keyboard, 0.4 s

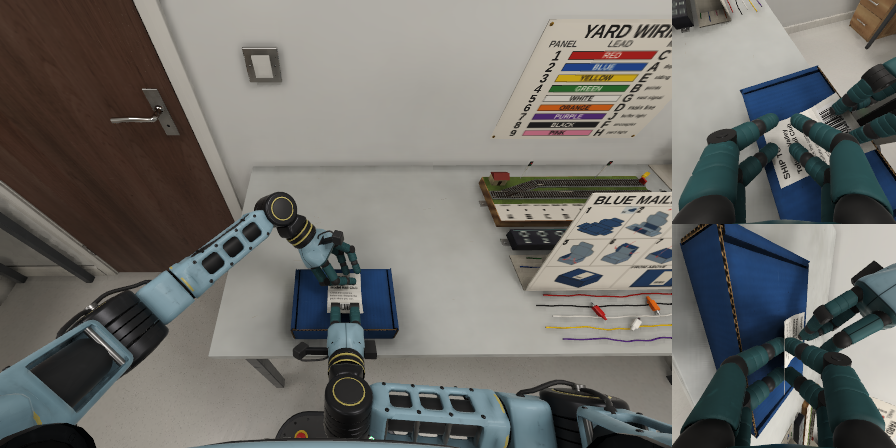R 17 606 220, 1 56 83, 0 -83 56, 0, tips 19 -4 131, 19 6 131, -19 6 130, -19 -5 130. L 26 600 302, 66 70 -27, -38 0 -92, 11, tips 18 14 131, 19 -13 131, -19 -14 131, -19 14 131. Base. Head 1 53. Camera 1503, 0 80 60, 100 0 0

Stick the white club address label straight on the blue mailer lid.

R> r1 s1 L> a2 f7 s1
